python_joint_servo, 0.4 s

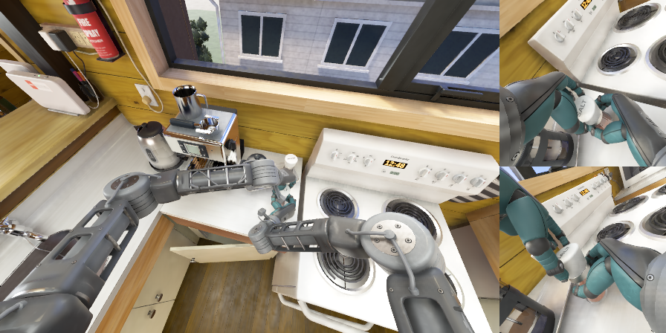R joints 85 -1 -137 91 -155 93 36, 567 -14 56, 85 31 -43, 35 -94 0, 35, tips 15 18 124, 21 65 125, 4 70 125, -12 73 121. L joints 65 27 -79 95 48 -60 35, 564 -11 111, 0 0 -100, -81 58 0, 29, tips 4 -15 124, 23 -73 125, 6 -44 70, -10 -42 62. Torso joints 460. Base. Camera 229 22 713, 55 17 -82, 30 -95 0
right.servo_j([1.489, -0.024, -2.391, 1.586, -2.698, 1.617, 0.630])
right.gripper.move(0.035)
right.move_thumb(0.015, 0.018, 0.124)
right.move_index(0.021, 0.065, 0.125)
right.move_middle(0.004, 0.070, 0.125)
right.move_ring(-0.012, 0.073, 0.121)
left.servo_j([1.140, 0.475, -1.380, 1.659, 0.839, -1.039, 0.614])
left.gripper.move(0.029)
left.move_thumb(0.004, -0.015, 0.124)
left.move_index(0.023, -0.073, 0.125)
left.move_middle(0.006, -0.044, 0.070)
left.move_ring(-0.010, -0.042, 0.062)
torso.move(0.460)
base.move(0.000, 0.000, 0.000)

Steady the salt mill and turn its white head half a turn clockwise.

right.servo_j([1.489, -0.023, -2.393, 1.587, -2.700, 1.615, 0.631])
right.gripper.move(0.020)
right.move_thumb(0.015, 0.041, 0.119)
right.move_index(0.021, 0.055, 0.122)
right.move_middle(0.004, 0.064, 0.124)
right.move_ring(-0.012, 0.070, 0.121)
left.servo_j([1.140, 0.476, -1.380, 1.658, 0.842, -1.040, 0.611])
left.gripper.move(0.036)
left.move_thumb(0.006, -0.009, 0.124)
left.move_index(0.023, -0.078, 0.125)
left.move_middle(0.006, -0.044, 0.069)
